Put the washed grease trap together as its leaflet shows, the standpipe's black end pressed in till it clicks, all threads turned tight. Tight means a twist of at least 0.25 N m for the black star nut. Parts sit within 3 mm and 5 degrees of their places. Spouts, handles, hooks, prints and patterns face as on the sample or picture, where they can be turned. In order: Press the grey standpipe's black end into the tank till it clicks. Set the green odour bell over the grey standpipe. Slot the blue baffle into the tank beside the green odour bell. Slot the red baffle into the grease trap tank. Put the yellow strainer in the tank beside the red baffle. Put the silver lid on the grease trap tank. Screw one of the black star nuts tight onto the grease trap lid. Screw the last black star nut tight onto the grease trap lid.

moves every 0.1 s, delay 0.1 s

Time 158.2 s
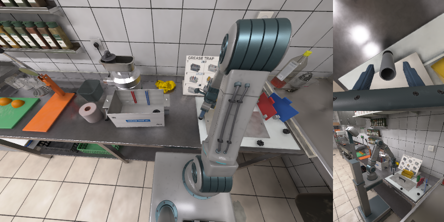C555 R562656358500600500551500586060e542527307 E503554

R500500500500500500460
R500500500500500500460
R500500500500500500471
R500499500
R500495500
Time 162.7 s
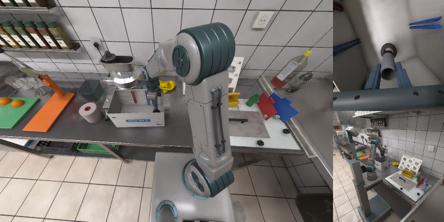C555 R482641365500600500515500599029e517529305 E503554

hold
hold
R501505500
R501511500
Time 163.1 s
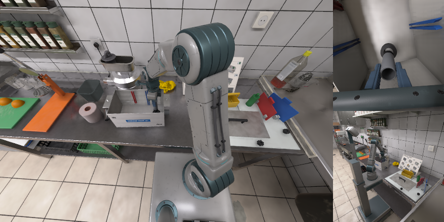C555 R482642365500600500514500599029e517529305 E503554

R501517501500501500500
R501519501
R501518500
R501515500
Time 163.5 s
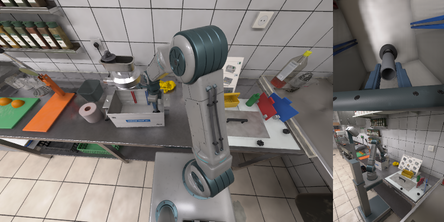C555 R482648365500600500515500599029e516531308 E503554

R500512500
R500511500
R500506500
R500502500
